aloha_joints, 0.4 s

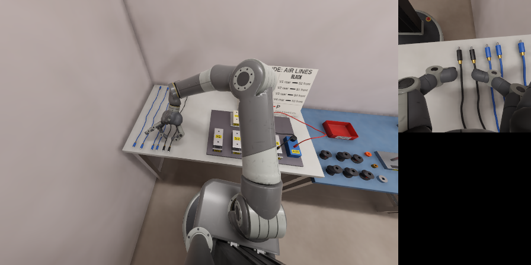R joints -13 49 42 92 -23 79 -60, 351 428 876, -57 11 -82, 9 99 7, 23, tips 0 -24 158, 30 124 157, 0 22 160, -30 124 157. Torso joints 691. Base. Head 13 57. Camera 9 172 1547, 53 12 -84, 22 -98 0
[-0.224, 0.857, 0.726, 1.605, -0.399, 1.387, -1.053, 0.15, 0.000, -0.024, 0.158, 0.030, 0.124, 0.157, 0.000, 0.022, 0.160, -0.030, 0.124, 0.157, 0.691, 0.000, 0.000, 0.000, 0.220, 0.997]

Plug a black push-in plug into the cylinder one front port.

[-0.231, 0.868, 0.726, 1.696, -0.364, 1.248, -1.010, 0.15, 0.000, -0.024, 0.158, 0.030, 0.124, 0.157, 0.000, 0.022, 0.160, -0.030, 0.124, 0.157, 0.691, 0.000, 0.000, 0.000, 0.219, 0.997]
